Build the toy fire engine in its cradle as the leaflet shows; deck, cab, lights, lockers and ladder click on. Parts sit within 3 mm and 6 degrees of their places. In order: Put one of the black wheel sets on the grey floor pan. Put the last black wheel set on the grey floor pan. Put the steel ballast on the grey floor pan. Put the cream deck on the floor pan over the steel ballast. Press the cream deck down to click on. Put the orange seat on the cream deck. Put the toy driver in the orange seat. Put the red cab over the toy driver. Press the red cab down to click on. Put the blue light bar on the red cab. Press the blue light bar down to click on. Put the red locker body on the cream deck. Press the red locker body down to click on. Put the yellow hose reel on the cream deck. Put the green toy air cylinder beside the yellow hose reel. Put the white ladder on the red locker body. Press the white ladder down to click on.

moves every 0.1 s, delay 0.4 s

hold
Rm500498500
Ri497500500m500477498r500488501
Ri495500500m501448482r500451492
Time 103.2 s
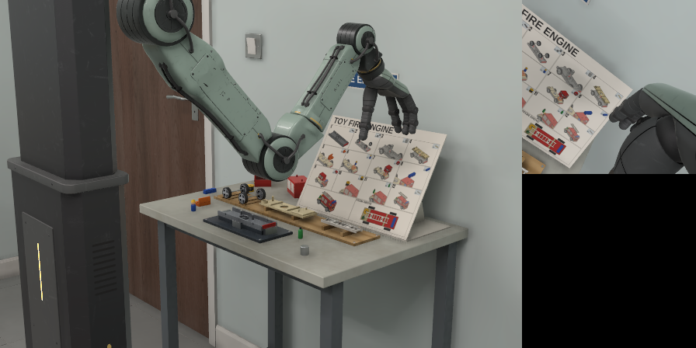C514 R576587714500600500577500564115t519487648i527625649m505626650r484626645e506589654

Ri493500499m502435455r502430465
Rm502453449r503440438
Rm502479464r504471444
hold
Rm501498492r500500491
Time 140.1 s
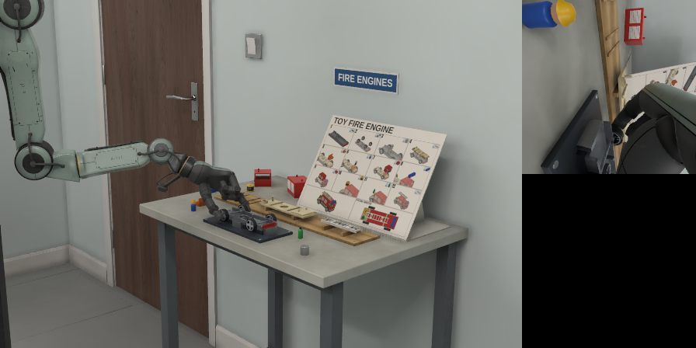C514 R481653764550564442576498565054t519506648i519604650m508554576r486552567e347614758

Rt500499500m500500507r500499506
Rt500501500m500500507r500499506
Rm500499506r500498505
R500498500m500499505r500498505
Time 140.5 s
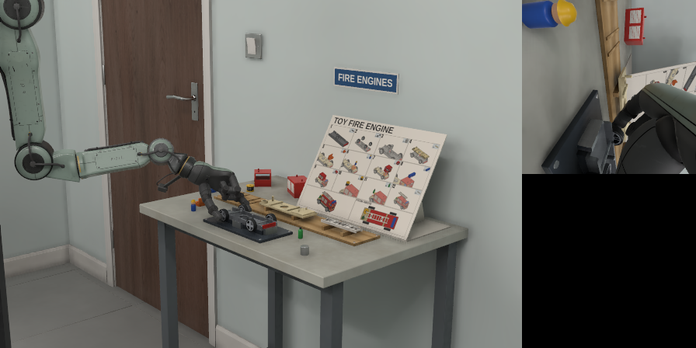C514 R481653764550564442576498565060t519502648i519609650m508553578r486551569e346614758

R500495500
R500491500m500500501
R500486500
R500482500
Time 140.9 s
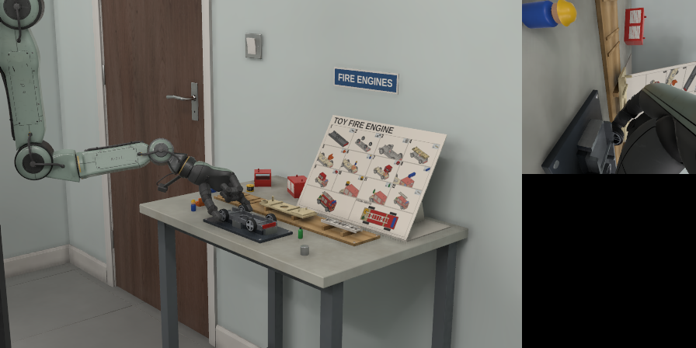C514 R481653764550564442576498565061t519501648i519611650m508553587r486549577e346614758

R500481500
R500484500
R500492500
hold
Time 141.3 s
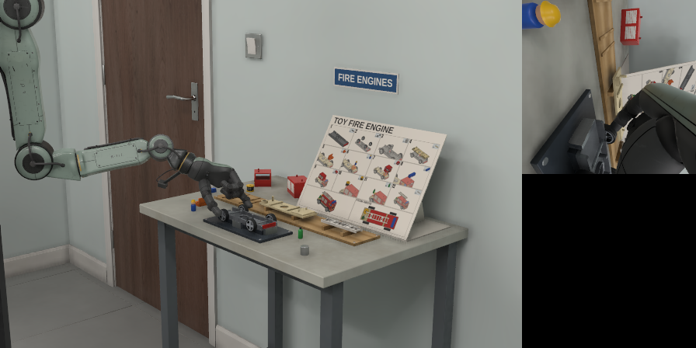C514 R481649764551564442576498565061t519501648i519611650m508552589r486548580e347614758

hold
R505498494t500505500i500496500
R511495486500501499500t500509500i500492500
R517493477500503499500t500511500i500490500
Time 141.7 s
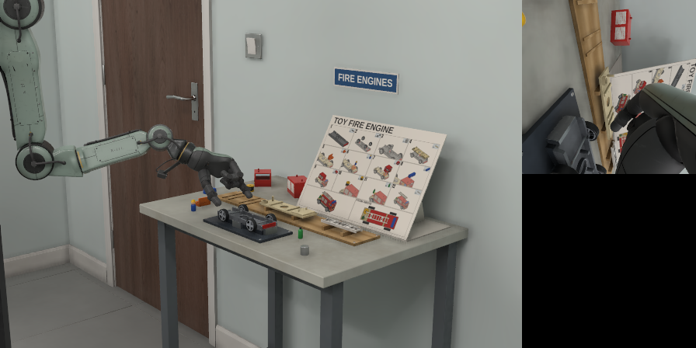C514 R481643764550564442576498565061t519501648i519611650m508552589r486548580e347614759

R522493470500504500500t500512500i500489500
R526493465500504500500t500511500i500489500
R529493461500505500500t500511500i500489500
R529495460500505500500t500510500i500489500
